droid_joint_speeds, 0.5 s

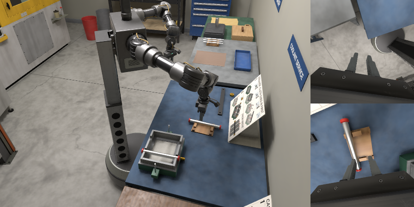R joints 85 65 -114 109 -64 -11 -13, 406 -452 956, 0 -1 -100, -57 -82 1, 35. L joints 90 30 -117 122 -67 -14 116, 402 216 982, 0 0 -100, -89 -45 0, 26. Torso joints 891. Base. Camera -134 -1474 1954, 18 77 -62, 97 -25 -3

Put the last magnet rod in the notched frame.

[-0.13, -0.20, 0.02, -0.24, 0.10, 0.02, -0.01, 0.68, 0.00, 0.00, 0.00, 0.00, 0.00, 0.00, 0.00, 0.76, 0.000, 0.000, 0.000, 0.000]
